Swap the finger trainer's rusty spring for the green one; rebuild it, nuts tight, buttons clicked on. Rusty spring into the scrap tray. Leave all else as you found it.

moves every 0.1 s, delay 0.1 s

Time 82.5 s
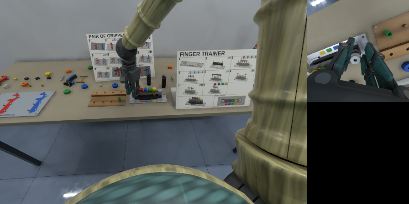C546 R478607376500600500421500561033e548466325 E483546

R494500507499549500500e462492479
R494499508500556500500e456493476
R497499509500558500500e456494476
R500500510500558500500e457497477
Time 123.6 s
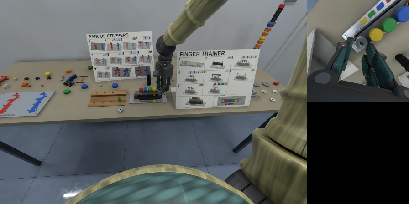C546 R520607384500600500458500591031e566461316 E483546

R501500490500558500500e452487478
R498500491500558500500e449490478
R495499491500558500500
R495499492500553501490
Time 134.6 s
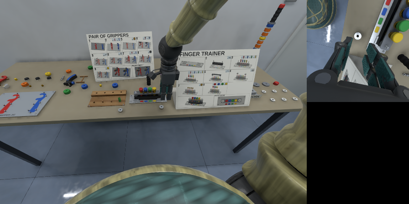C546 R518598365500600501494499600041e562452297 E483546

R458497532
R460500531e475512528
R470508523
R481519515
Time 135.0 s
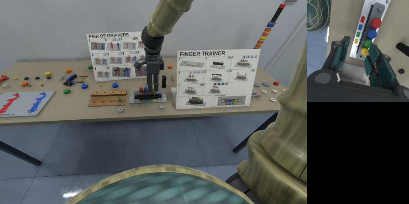C546 R502596378501600500494500600044e550456308 E483546

R490527507
R497529503
R501525500
R501518499
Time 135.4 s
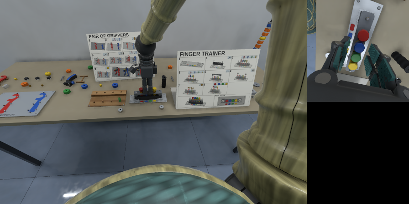C546 R498608381500600500494500600044e544461316 E483546

R500509499
R499503500
hold
hold
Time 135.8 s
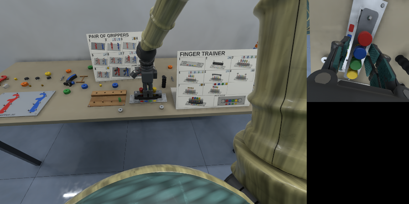C546 R498612381500600500494500600044e542462317 E483546

R500499500500500500479
hold
hold
hold
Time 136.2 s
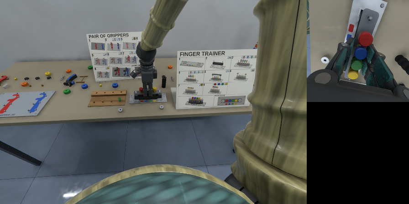C546 R498612381500600500494500600027e543462317 E483546

hold
R500494499e507498499
R500487499e509496495
R500482500
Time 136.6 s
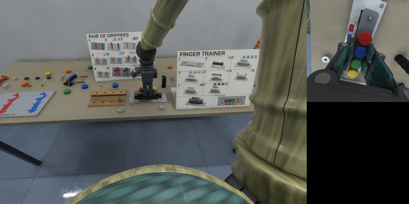C546 R498608381500600500494500600027e545461316 E483546

R499480500
R499478498
R498479494
R493487483
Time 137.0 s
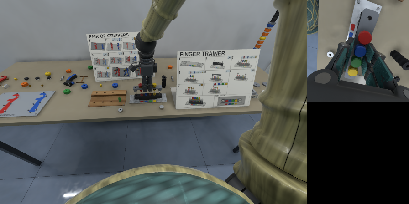C546 R497599379500600500494500600027e547457310 E483546

R487498470
R483506462e489494483
R483512460
R488526472
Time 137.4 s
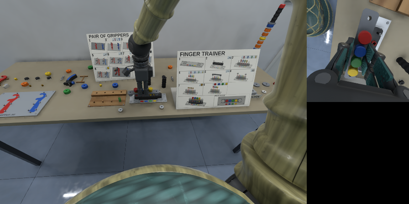C546 R491602365500600501494499600027e542454302 E483546

R493538486
R497537495
R500527499e490511519
R501517499
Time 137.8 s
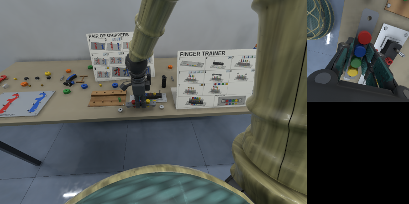C546 R489617361500600500494500600027e533459309 E483546

R500512499
R500506500
R500501500
hold
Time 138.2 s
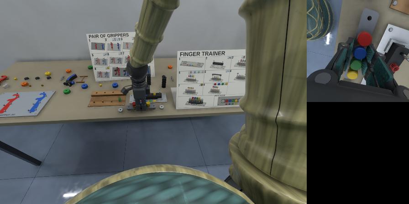C546 R489620361500600500494500600027e532461311 E483546

hold
R500501500500500500513
hold
hold
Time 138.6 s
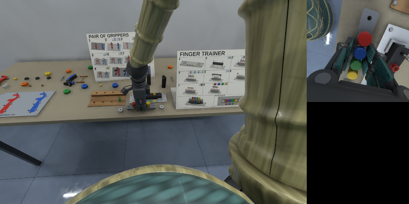C546 R489620361500600500494500600040e531461312 E483546

hold
hold
hold
R500491500
R500481500
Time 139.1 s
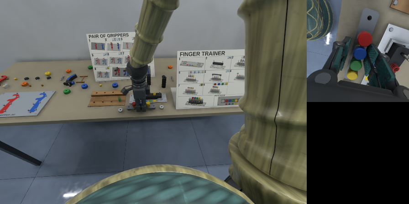C546 R489619361500600500494500600040e532460310 E483546

R501469500500500499500
R502462502500500498500e514486476
R507468510500500492500e497491479
R514480520500500485490e471500485
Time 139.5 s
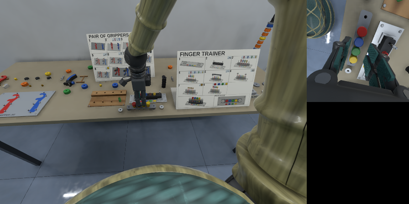C546 R491605363505600501494500600040e535455301 E483546

R519489531501500477500e447509490
R523492536502500473500e437517496
R521496532502500475500e452519508
R517500526501500480500e474517518
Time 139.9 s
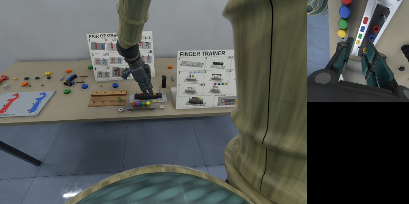C546 R501600377539592502494500600030e515460301 E483546

R512507517501500487500e490513521
R505512508e493510515
R501509502501499497500e493505506
hold
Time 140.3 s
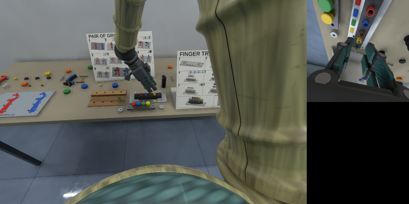C546 R504604381550587503493500600030e512465307 E483546

hold
hold
R501507499500500500496
R501514499
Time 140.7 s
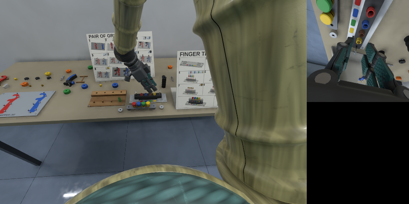C546 R504606381550586503493500600027e511465308 E483546

R500517500
R500515500
R500509499
hold
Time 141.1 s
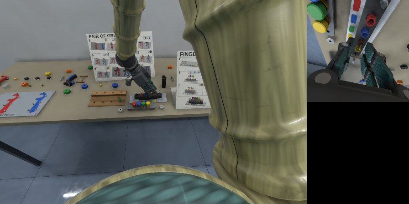C546 R504611381550586503493500600026e508468310 E483546

hold
hold
hold
R500500500500500500484
hold
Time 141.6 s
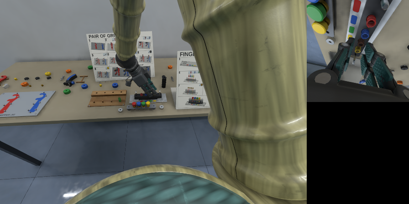C546 R504611381550586503493500600023e508468310 E483546

hold
hold
R500496500
R500490500500500500496
R500484500e511492494
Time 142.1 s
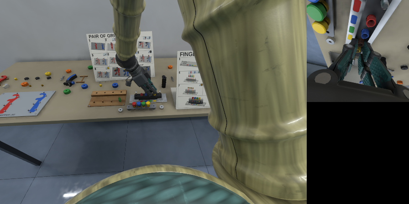C546 R504610381550586503493500600013e508467309 E483546

R500479500
R501472500
R500461499e517484481
R499453499e521483479
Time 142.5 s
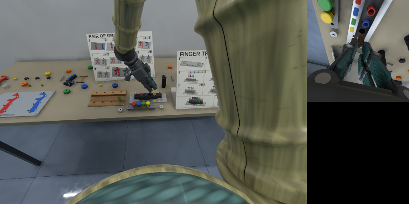C546 R504599381550587503493500600013e515461303 E483546

R500451500e520484478
R500451500e518485478
R500450500e517486479
R500449500e516488479
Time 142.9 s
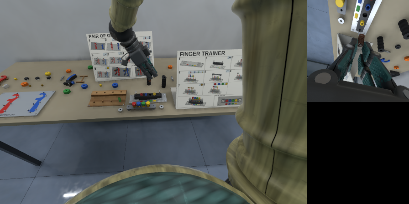C546 R504577381550587504493500600013e523455293 E483546

R500450499e515490480
R500451499e514491482
R500450500e512492483
R500451500e511494485
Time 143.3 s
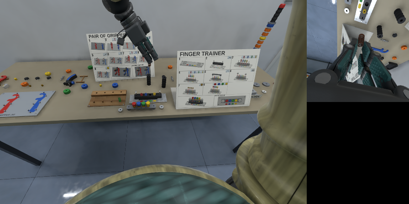C546 R504555381550587504493500600013e530450285 E483546

R500453500
R500461500500500500500
R499473500
R499486501
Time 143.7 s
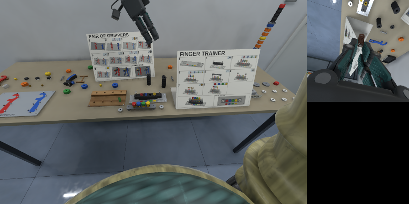C546 R504535381549587504493500600013e533448279 E483546

R500495501
hold
hold
hold
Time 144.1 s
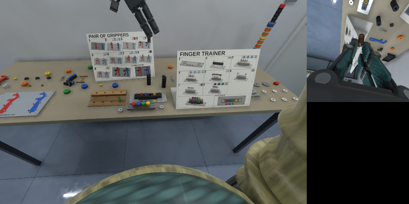C546 R504534381550587504493500600013e533448279 E483546

B503500496
B511500483
B521499465
R501502502 B530499451
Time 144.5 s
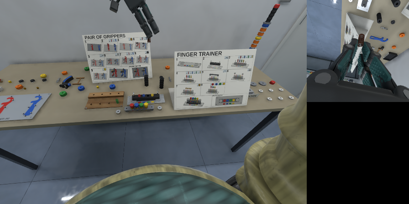C546 R504533381550586504493499600013e533448279 E483546

R502501501 B535498444
B537498440
B535498444
R500500500 B529499453
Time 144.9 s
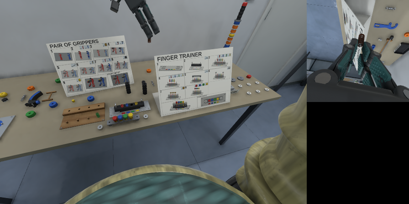C546 R504534381550587503493500600013e533448279 E483546

B520499469
B510500484
R498498498
R498499498
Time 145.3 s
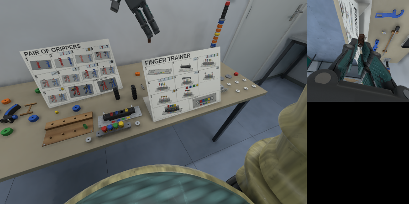C546 R504534381550587503493500600013e533448279 E483546

Re503500502
hold
hold
hold
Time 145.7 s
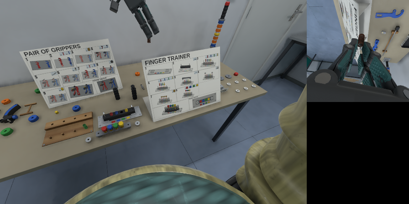C546 R504534381550587503493500600013e534448279 E483546

hold
hold
R502500507500498500500
R504500515500495500500
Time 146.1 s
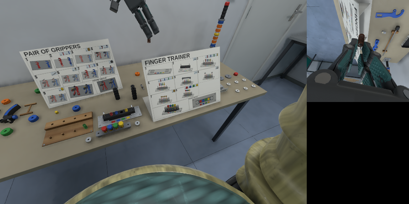C546 R505534383550587505491500600013e534449280 E483546

R509500529500491500500
R512499541500488500500e514505526
R514500547500485500500e518506531
R515500551501484500500e518507531
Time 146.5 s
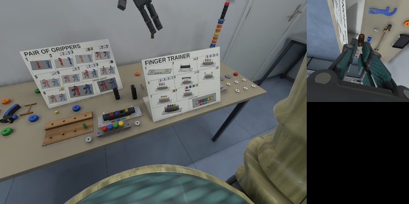C546 R510534401548587513472501596013e539451291 E483546

R515499551501484500500e518508530
R515499551501484500500e519510530
R516500551501483500500e519511530
R516500551501483500500e519512530
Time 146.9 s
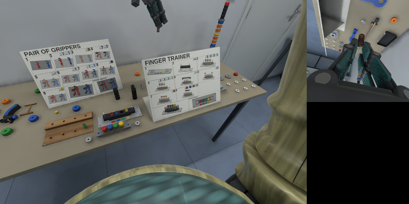C546 R517534424543587524450501587013e547455305 E483546

R515499551502484500500e519514530
R515500551502484500500e519515530
R515500551501483500500e519517531
R514500552501483500500e519519531
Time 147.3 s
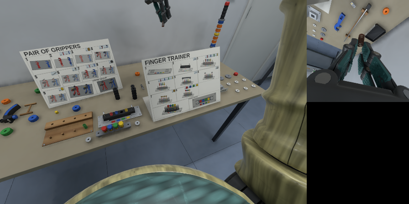C546 R523534447536587534430501572013e556462319 E483546

R514503551502484500500e518521531
R514507550502484500500e518522531
R515512549501484500500e518524532
R514517548501484500500e516527532
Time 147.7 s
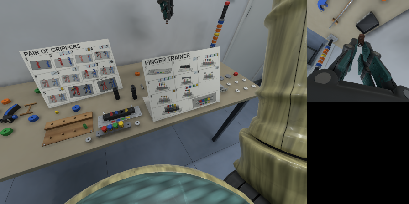C546 R529537466528587540417501556013e563473334 E483546

R513523546502485500500e514528531
R512528542502487500500e513529529
R510534537501488500500e512529527
R509540532501489500500e510528525
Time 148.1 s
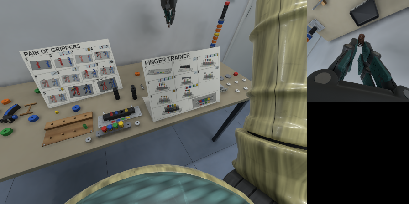C546 R534549485519587545408500538013e569486347 E483546

R507544527501491500500e509526522
R505547522501493500500e507526520
R504549516501495500500e505523517
R503551512501496500500e504521514
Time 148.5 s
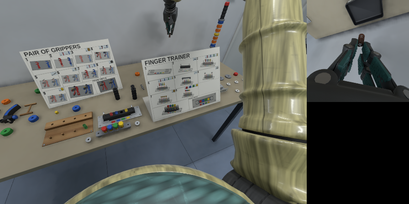C546 R537570495514587547404501528013e571497356 E483546

R501551508501497500500e502519513
R500552505e501519512
R500551502e499517511
R500548500500499500500
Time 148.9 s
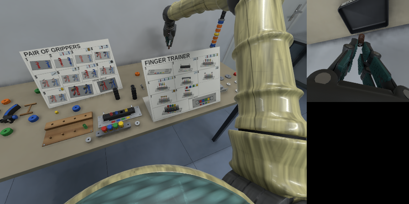C546 R538596497513587548403500525013e571506362 E483546

R499535500
R499522499
R500509499
R500502499
